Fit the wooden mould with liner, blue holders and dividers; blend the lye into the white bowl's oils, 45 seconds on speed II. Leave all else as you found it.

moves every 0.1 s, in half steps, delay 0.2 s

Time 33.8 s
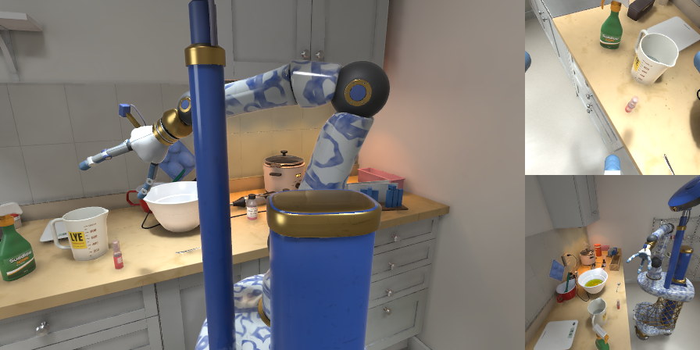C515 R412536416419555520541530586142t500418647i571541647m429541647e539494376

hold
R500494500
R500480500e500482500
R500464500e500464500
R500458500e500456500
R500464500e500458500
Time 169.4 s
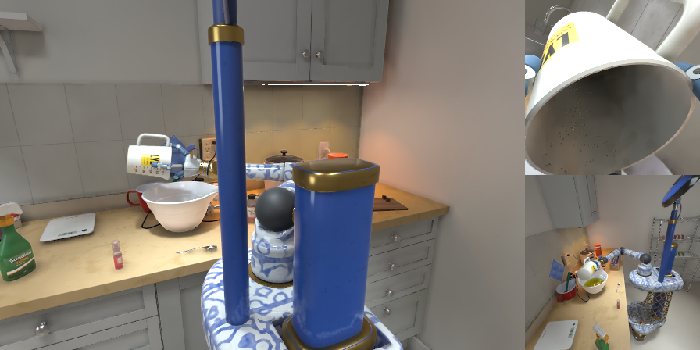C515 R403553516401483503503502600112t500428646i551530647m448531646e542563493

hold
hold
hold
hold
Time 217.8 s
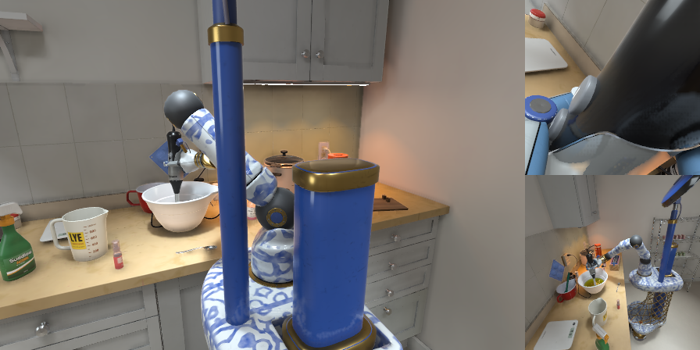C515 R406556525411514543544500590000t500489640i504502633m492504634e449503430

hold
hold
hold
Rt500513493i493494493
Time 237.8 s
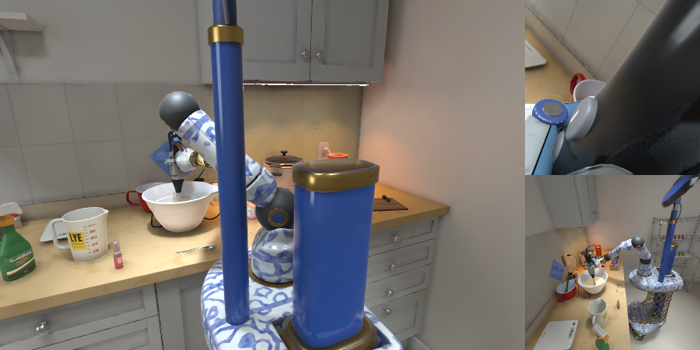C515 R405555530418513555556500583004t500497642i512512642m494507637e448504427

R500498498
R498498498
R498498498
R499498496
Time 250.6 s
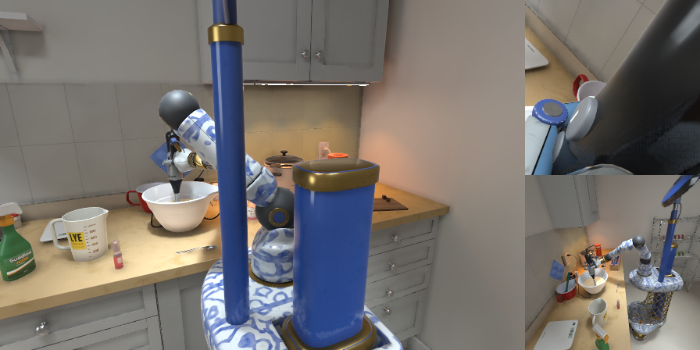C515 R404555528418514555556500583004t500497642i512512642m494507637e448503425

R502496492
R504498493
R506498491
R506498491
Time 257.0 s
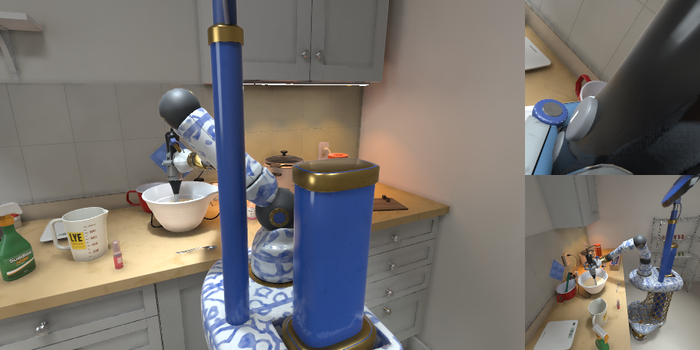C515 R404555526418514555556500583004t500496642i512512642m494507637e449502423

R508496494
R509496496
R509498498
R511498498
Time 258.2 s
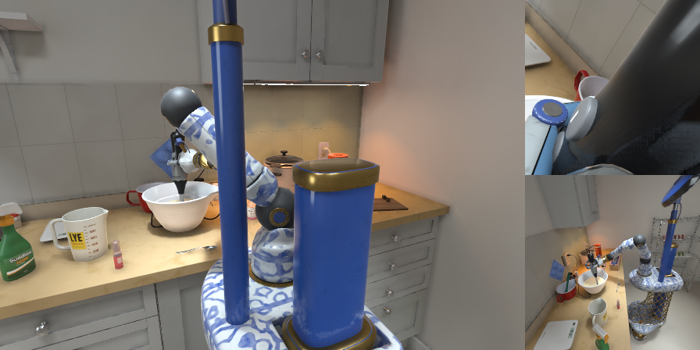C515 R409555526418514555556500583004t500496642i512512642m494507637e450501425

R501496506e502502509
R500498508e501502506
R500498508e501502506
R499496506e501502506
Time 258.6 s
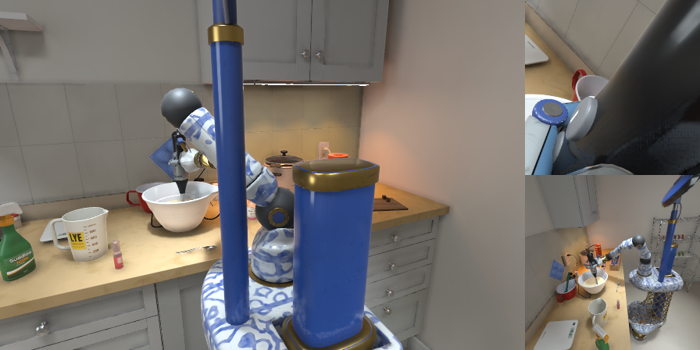C515 R409555528418514555556500583004t500496642i512512642m494507637e449502426

R497496505e501500504
R497496503e503500503
R497496503e502500502
R495498503e502500500
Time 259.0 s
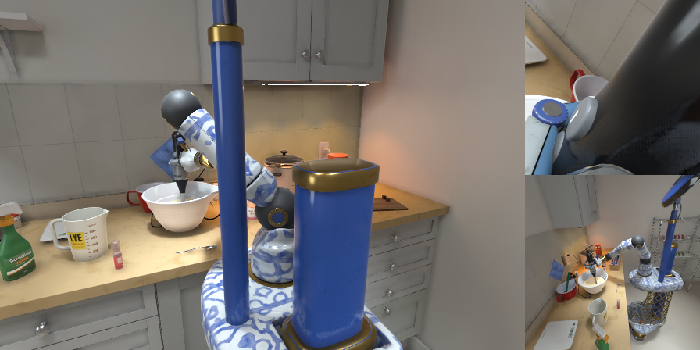C515 R409555530418514555556500583004t500496642i512512642m494507637e449503427

R495498503e502500500
R496498501
R496496499
R496496499
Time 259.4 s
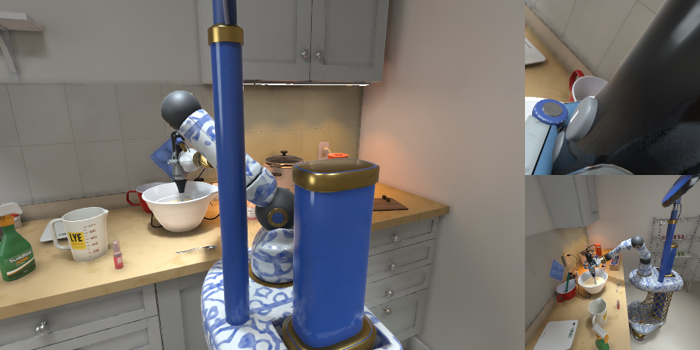C515 R408555531418514555556500583004t500496642i512512642m494507637e448503427

R496496499
R496498499
R496498499
hold
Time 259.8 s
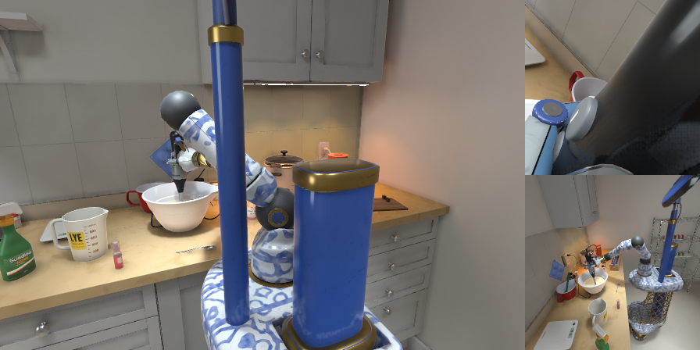C515 R407555531418514555556500583004t500496642i512512642m494507637e448503427

R498496500
R498496498
R497498497
hold
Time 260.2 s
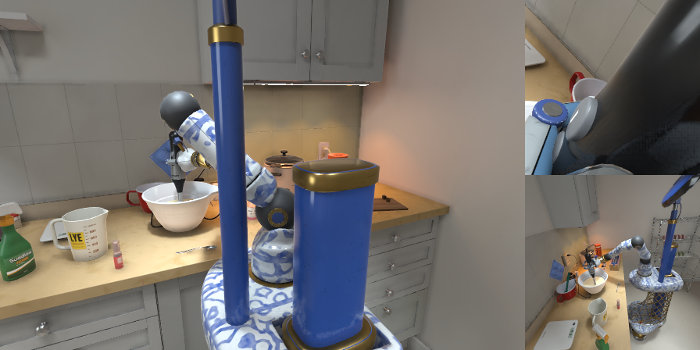C515 R406555531418514555556500583004t500496642i512512642m494507637e448503427

hold
R500496498
hold
hold
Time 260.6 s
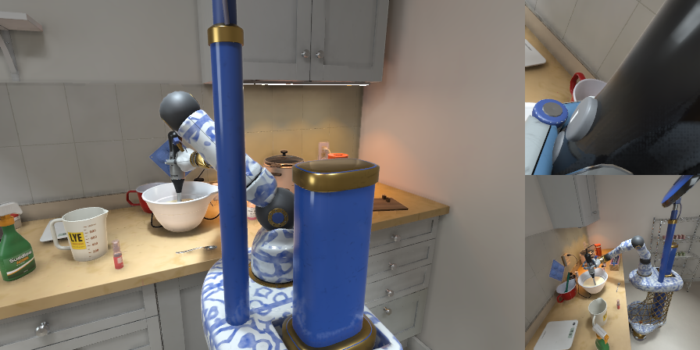C515 R405555530418514555556500583004t500496642i512512642m494507637e448503427

hold
hold
hold
hold
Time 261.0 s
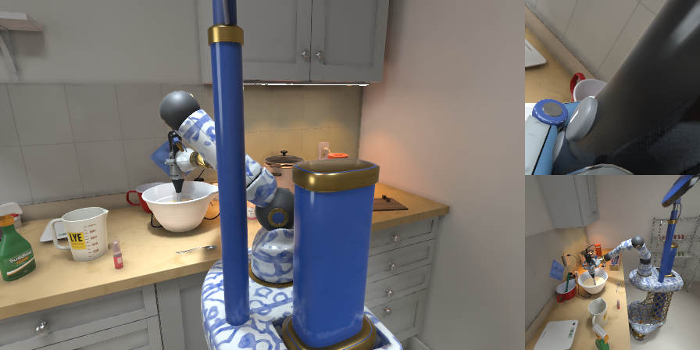C515 R405555530418514555556500583004t500496642i512512642m494507637e448503427

R500498500
R498498500498500500500
hold
R498498498
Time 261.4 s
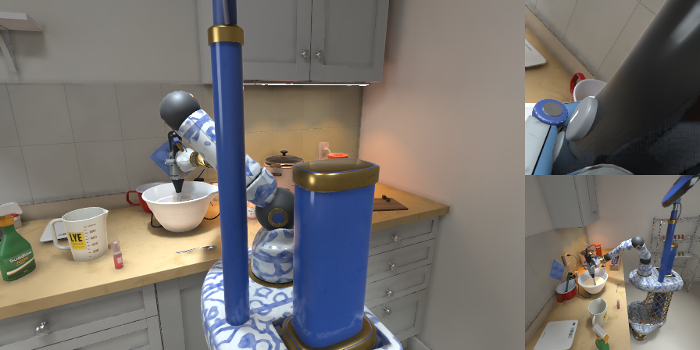C515 R405555530418514555556500583004t500496642i512512642m494507637e448503427

hold
R499498496
R499496496
R499496496
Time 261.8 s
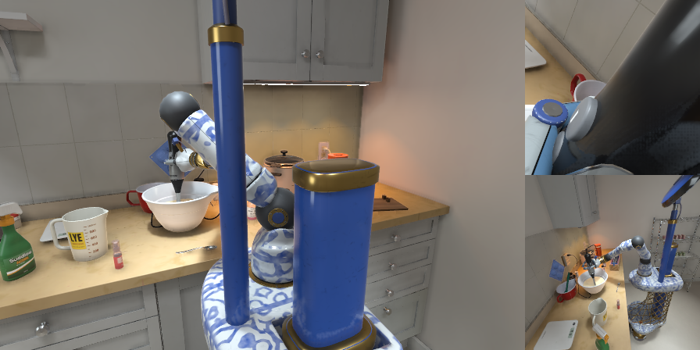C515 R405555530418513555556500583004t500496642i512512642m494507637e448503426

R497496495
R497498495
R499498494
R499498494
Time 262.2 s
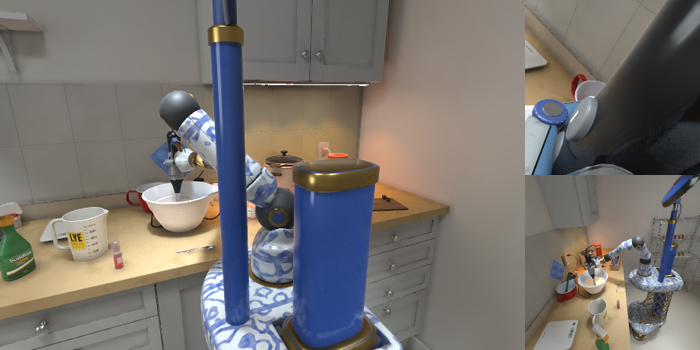C515 R404555529418513555556500583004t500496642i512512642m494507637e448503426

R499496494
R499496494
R502496492
R502496492
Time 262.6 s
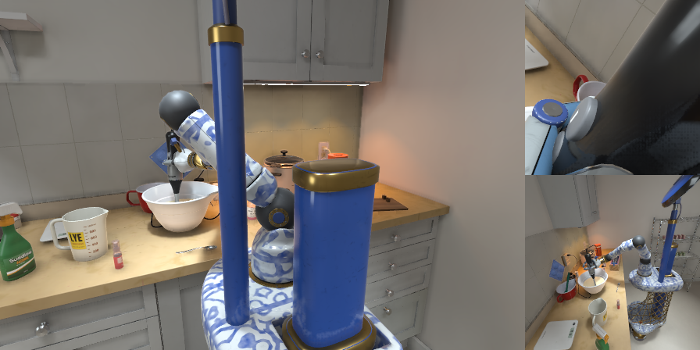C515 R403555528418513555556500583004t500496642i512512642m494507637e448503425

R504498493
R504498493
R504498493
R506496493
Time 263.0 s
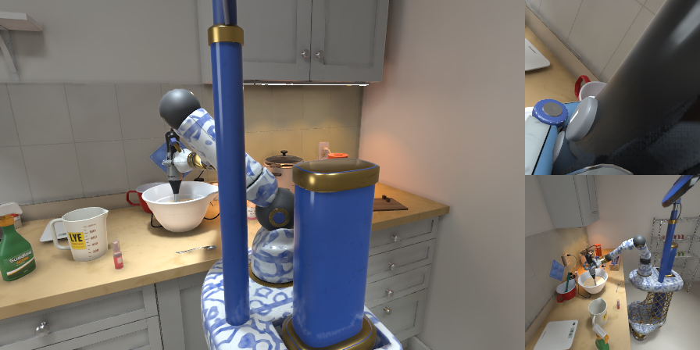C515 R404555527418513555556500583004t500496642i512512642m494507637e449502424

R506496493
R507498495
R509498496
R509498496e498502498
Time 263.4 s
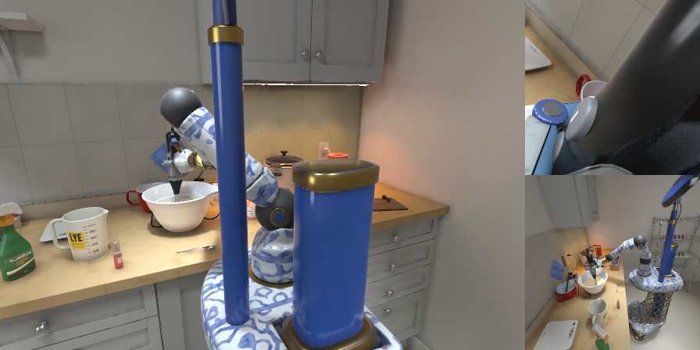C515 R405555525418513555556500583004t500496642i512512642m494507637e450501423

R509496496e497504497
R509498498e502498500
R510498500e505498503
R510496502e507498506
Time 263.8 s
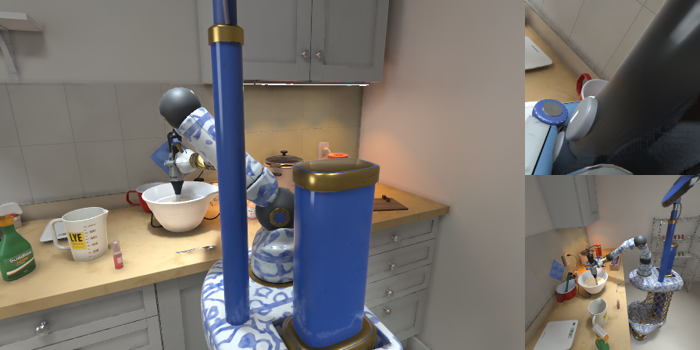C515 R407555525418513555556500583004t500496642i512512642m494507637e449501423

R509496504e506498508
R509496506e505498507
R507498506e503498507
R505498505e503498507
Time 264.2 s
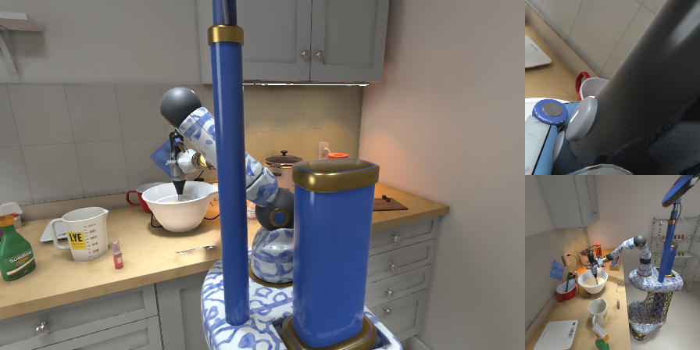C515 R408555526418513555556500583004t500496642i512512642m494507637e450501424

R505498507e503500507
R505498507e503502507
R503496507e503500507
R501496506e501502506
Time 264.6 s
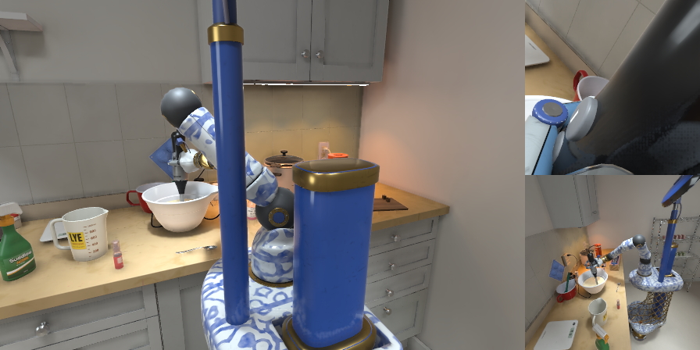C515 R409555527418513555556500583004t500496642i512512642m494507637e449502425

R501498506e501502506
R499498506e503500507
R497496505e501502504
R497496505e501502504
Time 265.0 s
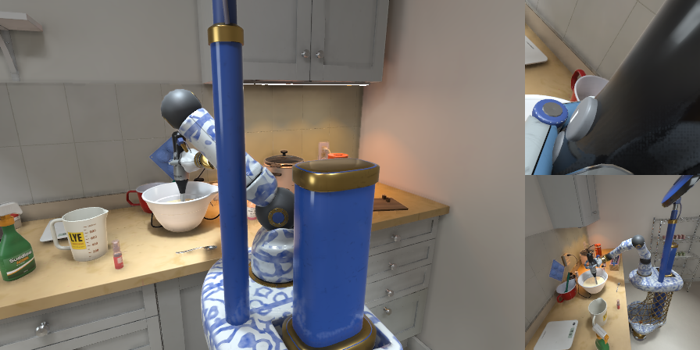C515 R409555529418513555556500583004t500496642i512512642m494507637e449502427

R497496503e502500502
R497498503e502500502
R495498503e502500502
R496498501e502500500
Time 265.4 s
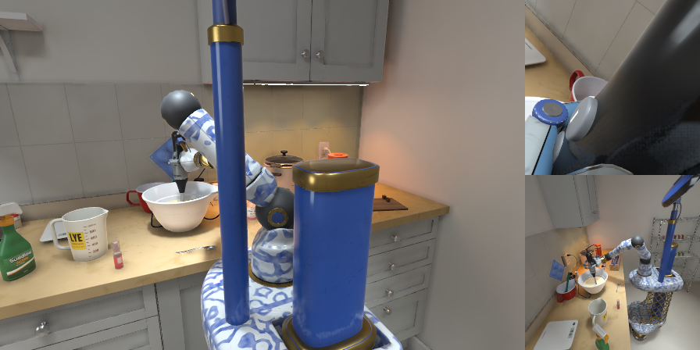C515 R409555530418513555556500583004t500496642i512512642m494507637e448503428

R496496501e502500500
R496496499e502500500
R496498499e502500498
R496498499e502500498
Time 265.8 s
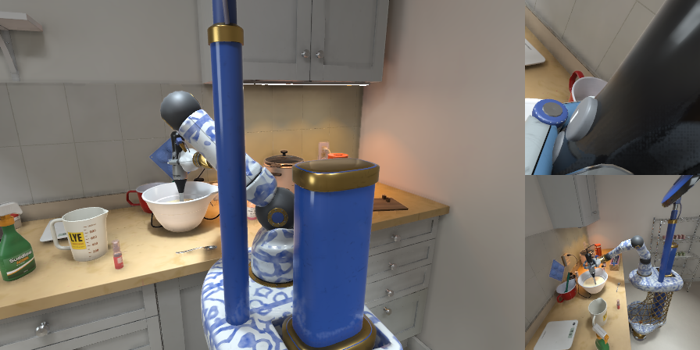C515 R407555531418513555556500583004t500496642i512512642m494507637e448503428

Re502498500
R498496500
R496496499
hold
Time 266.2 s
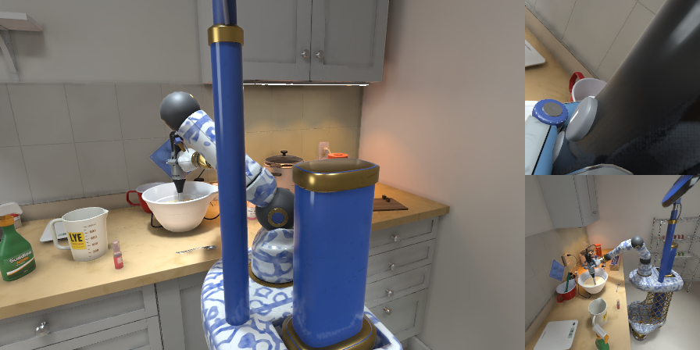C515 R406555531418513555556500583004t500496642i512512642m494507637e448504427

R498498498
R498498498
hold
R498496498
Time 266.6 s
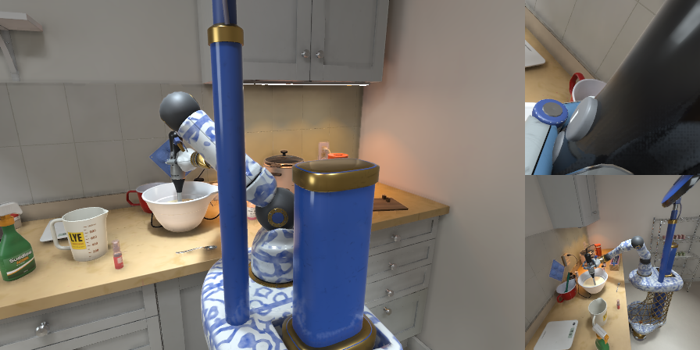C515 R406555531418513555556500583004t500496642i512512642m494507637e448504427

hold
hold
hold
hold
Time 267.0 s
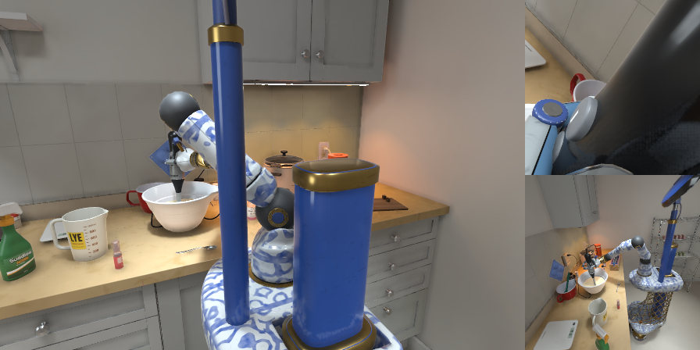C515 R405555530418513555556500583004t500496642i512512642m494507637e448504427

hold
hold
R500498498
R498498498498500498500
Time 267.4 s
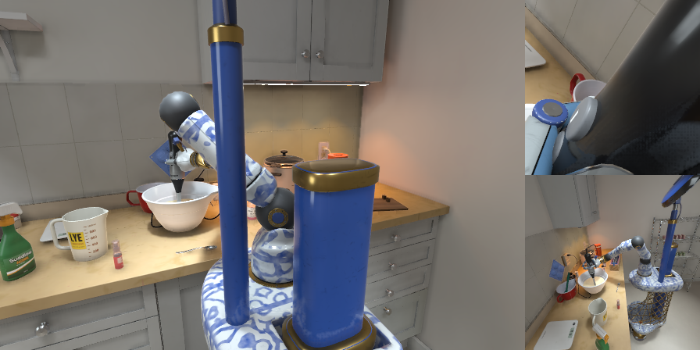C515 R405555530418513555556500583004t500496642i512512642m494507637e448504427

hold
R498498498
hold
R499496496
